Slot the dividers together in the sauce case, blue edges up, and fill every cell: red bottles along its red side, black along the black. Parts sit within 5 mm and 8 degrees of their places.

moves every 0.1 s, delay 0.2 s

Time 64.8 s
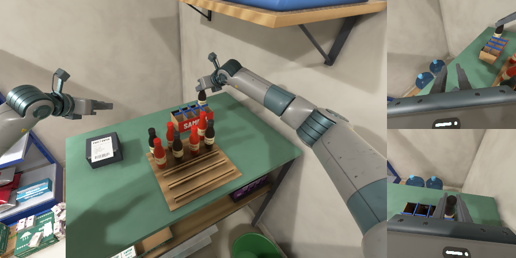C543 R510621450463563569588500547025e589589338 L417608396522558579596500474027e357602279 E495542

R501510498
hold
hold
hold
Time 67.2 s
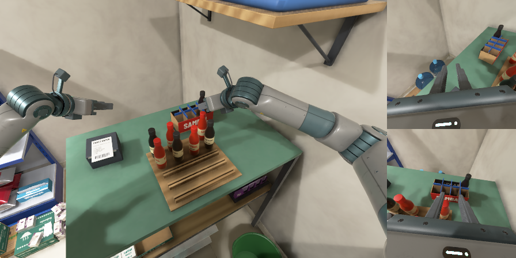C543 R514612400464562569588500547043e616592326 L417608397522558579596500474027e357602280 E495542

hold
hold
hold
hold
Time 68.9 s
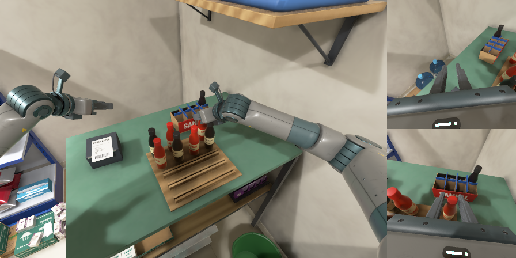C543 R508626405463563568588500548025e610600326 L417608397522558579596500474027e357602279 E495542

R501497499
R501488501
R502476506
R505463520e496475512
R508455535e494468515
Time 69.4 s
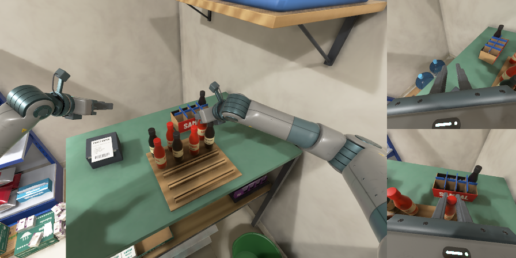C543 R508625406463563568588500548025e610598327 L417608397522558579596500474027e357602279 E495542

R511448547e490462518
R511447552
R512454556501501500500
R512467557
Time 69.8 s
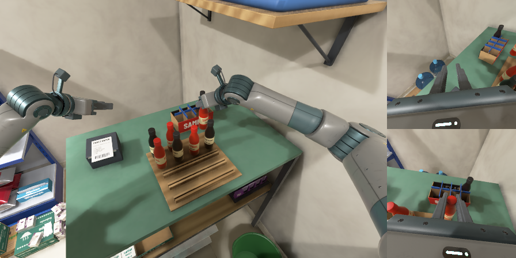C543 R511611417463564568588500548025e608587332 L417608397522558579596500474027e357602279 E495542

R512483551
R510494540
R507500524
hold
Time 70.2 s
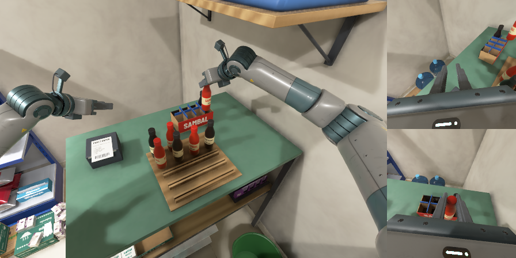C543 R514601436463564568588500547025e602581336 L417608396522558579596500474027e357602279 E495542

hold
hold
hold
hold
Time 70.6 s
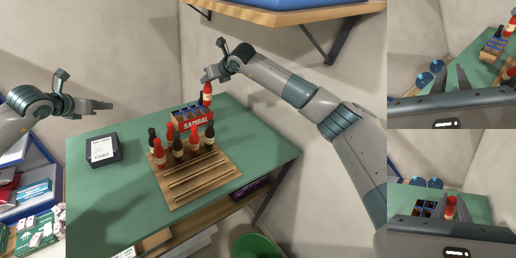C543 R515602439464563569588500547025e600581337 L417608396522558579596500474027e357602279 E495542

R501503499500500501500
R501507499
R502511499
R501513499
R501514499
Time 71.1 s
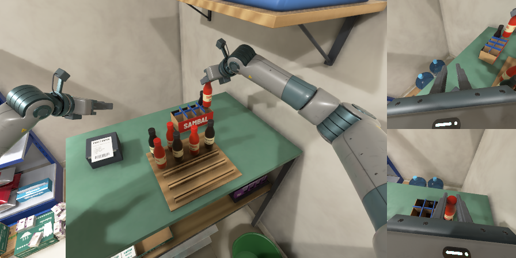C543 R515604439463563568588501547025e601582336 L417608396522558579596500474027e357602279 E495542

R501516498
R501520498
R501524498
R501528499
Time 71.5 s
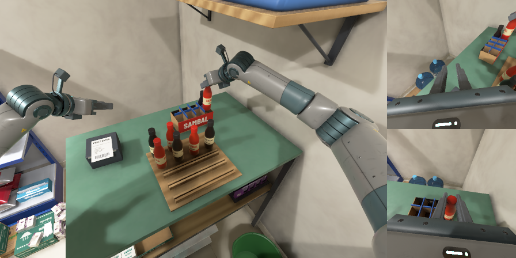C543 R515611439463563568588501547025e601585336 L417608396522558579596500474027e357602279 E495542

R501531499
R501532499
R501529498
R501524498
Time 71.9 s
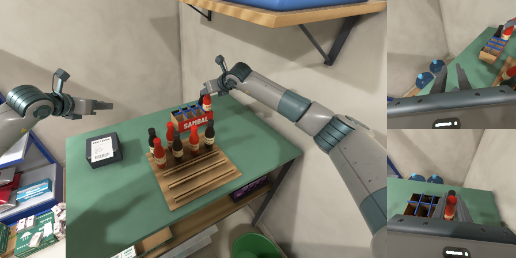C543 R515621439463563568588501547025e601591334 L417608396522558579596500474027e357602279 E495542

R501517498
R501510498
R500504498
hold
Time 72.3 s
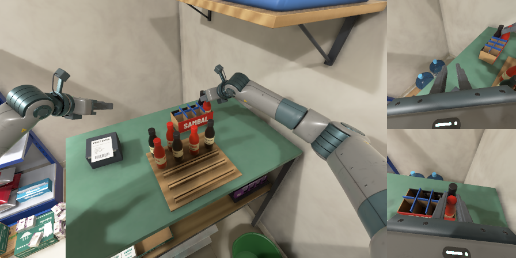C543 R515627439463563568588501547025e600595333 L417608396522558579596500474027e357602279 E495542

hold
hold
R501500499500500500510
R501500499500500500509
R501498499
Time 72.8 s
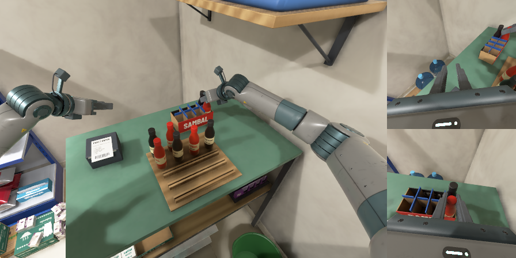C543 R515627439463563569588500547030e600595333 L417608396522558579596500474027e357602279 E495542

R502490497e502492502
R503479494
R505466491
R507457485
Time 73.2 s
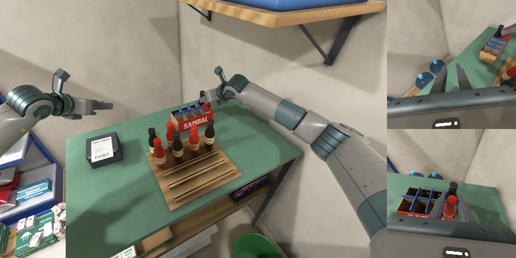C543 R515626439463563569588500547034e601593333 L417608396522558579596500474027e357602279 E495542

R508459470499499500503
R508467453499498500506
R506480437499497500500
R504490427500496500504
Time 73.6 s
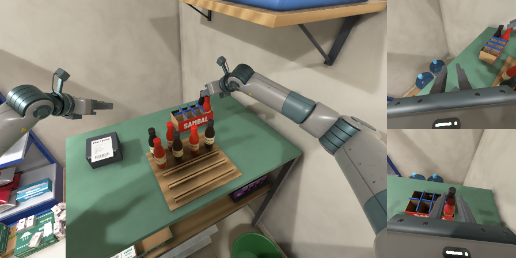C543 R518612431463563568588500547040e607588332 L417608396522558579596500474027e357602279 E495542

R503498422499496500500e534505478
R503503421499496500500e533505477
R505504421499496500500
R507505423499496500500
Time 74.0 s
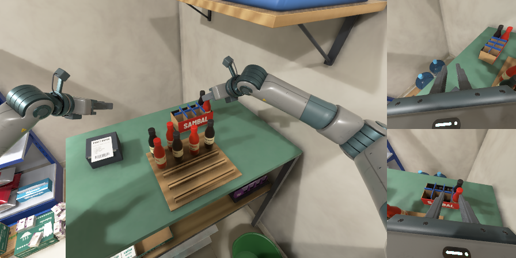C543 R519610408460563567586500551044e619589325 L416608397522558579596500474027e357602279 E495542

R509505433499496499500
R508507446
R506505466
R503504482499499500500
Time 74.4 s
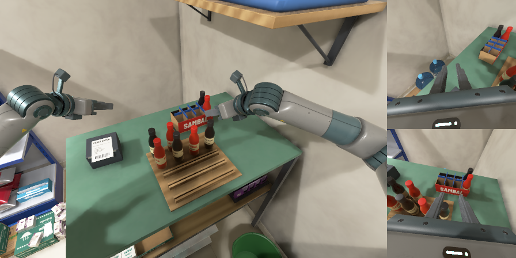C543 R521612386458564565584500554044e627591318 L416608397522558579596500474027e357602280 E495542

hold
hold
hold
hold
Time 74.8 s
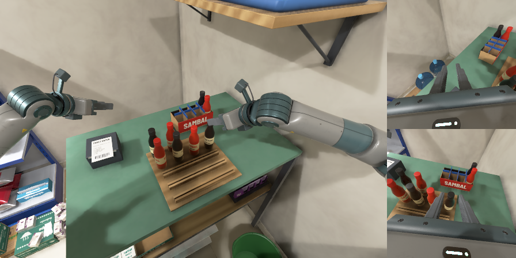C543 R522613382458564564584501555044e629592316 L417608397522558579596500474027e357602280 E495542

R497506503
R494513508501500500500e494506503
R491521513
R489523516
R489522517
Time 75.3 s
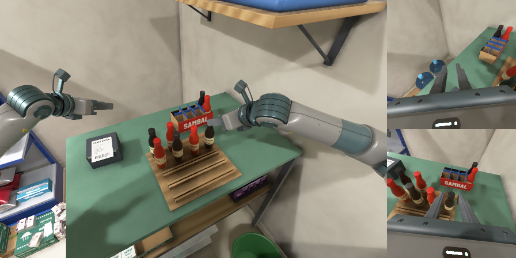C543 R520616384458564564584500555044e628593317 L416608397522558579596500474027e357602280 E495542

R490520516
R491517513
R492514511
R495509507
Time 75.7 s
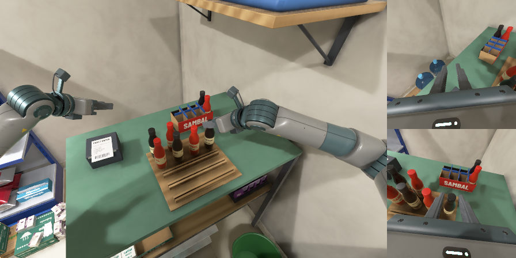C543 R517623389458564564584500555044e624597318 L417608397522558579596500474027e357602280 E495542

R497504503500500500460
R500500500500500500460
R501499499500500500464
hold
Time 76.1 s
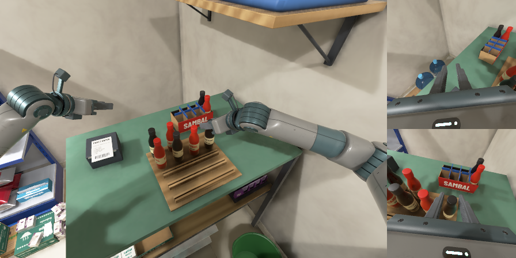C543 R515626392458564564584500555025e622599319 L417608397522558579596500474027e357602280 E495542

R501497499
R499488501
R496478504
R484468515501498500500
R473463526501497500500
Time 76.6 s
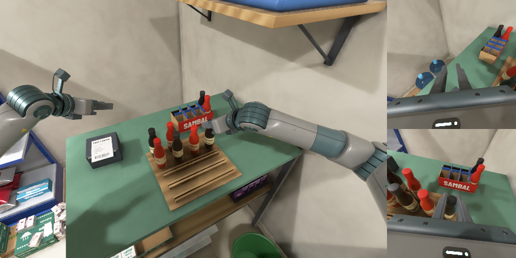C543 R515625392458564564584500555025e621598320 L416608397522558579596500474027e357602280 E495542

R463460536501495500500e462475533
R458459542500494500500
R457459544500493500500
R457460545500493500500
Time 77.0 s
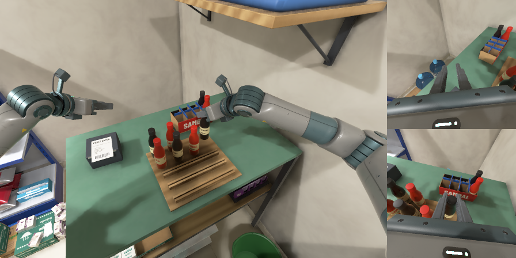C543 R505612402455564562581500558025e611591329 L417608397521558579597500474027e357602280 E495542

R456467547501493500500
R454476548501493501500
R454489548501494501500
R457498545501495501500
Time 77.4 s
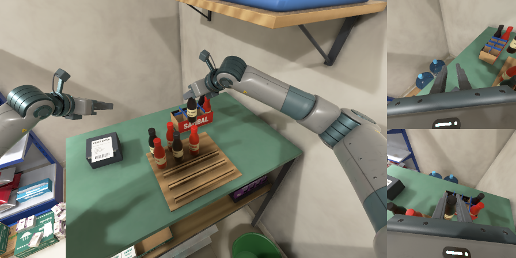C543 R492602415451564559577500564025e595582338 L417608396521558579596500474027e357602279 E495542

R466502535501497500500
R477502524
R489501512
R497500505
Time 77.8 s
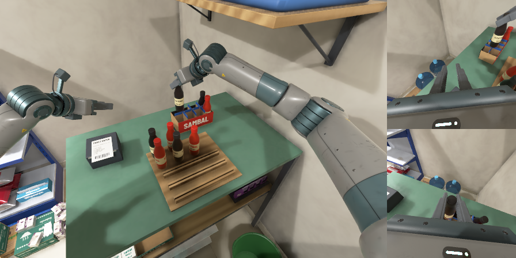C543 R478602430447564556573500569025e580579342 L417608396522558579597500474027e357602279 E495542

hold
R501499499
hold
hold
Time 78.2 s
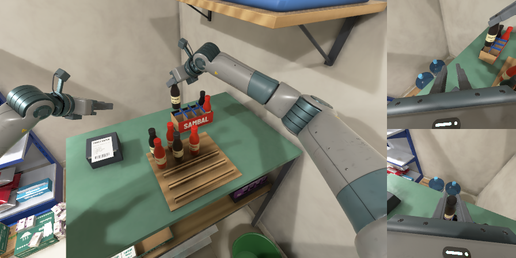C543 R477602432447564556573500568025e578579343 L417608396522558579596500474027e357602279 E495542

hold
hold
R502498498
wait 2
R502503499
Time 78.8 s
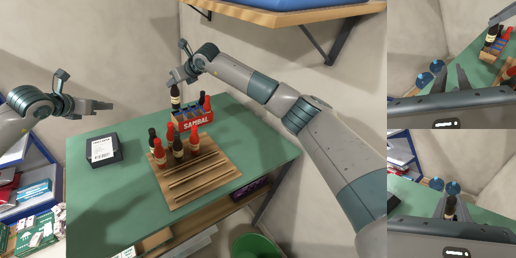C543 R477602432447564556573500568025e578580343 L417608396522558579596500474027e357602279 E495542

R503507499499500501500
R503511499
R503513498
R502514498
R501516498
